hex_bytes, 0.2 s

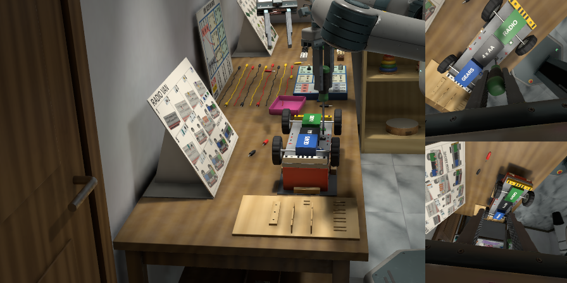R 188 444 1979, -1 75 -66, 100 0 -1, 52. L 282 506 1710, 1 100 -1, 77 0 64, 29. Base. Camera 760, -2 36 93, 100 6 0

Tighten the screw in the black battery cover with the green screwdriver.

80080080080080080098D80C8077FE7FA7FA339DA6800800800
